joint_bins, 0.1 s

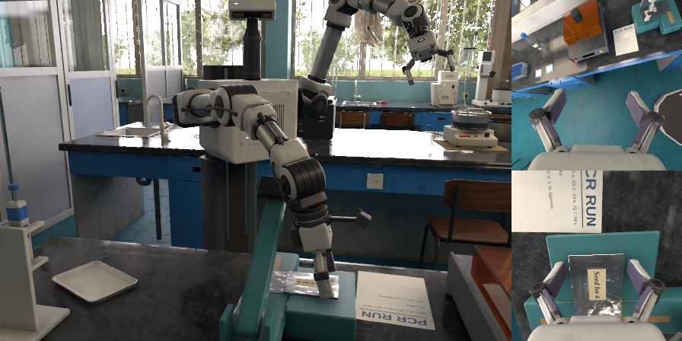R joints 102 7 38 13 -55 122, 777 -284 63, 18 19 -97, 71 -71 0, 96. L joints 170 10 103 25 -33 97, 597 231 451, 59 -34 -73, -76 -55 -36, 96. Torso joints 630. Camera 1352 -832 484, -81 53 -24, 55 84 0

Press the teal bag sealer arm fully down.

132 128 131 127 127 127 255 128 128 128 128 128 128 255 128
